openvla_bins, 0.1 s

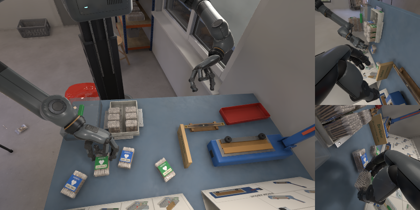R -195 181 543, 1 94 33, 99 -7 15, 43, tips 16 17 123, 26 76 125, 6 77 125, -13 40 59. L 197 -74 656, 7 100 -2, 98 -7 19, 62, tips 17 -7 124, 27 -85 125, 6 -86 125, -13 -40 67. Camera 617, 8 -62 -78

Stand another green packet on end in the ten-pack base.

138 114 128 124 126 123 76 128 128 128 128 128 128 128 128 128 128 128 128 125 127 124 141 122 130 164 128 128 128 128 128 128 128 128 128 128 128 128
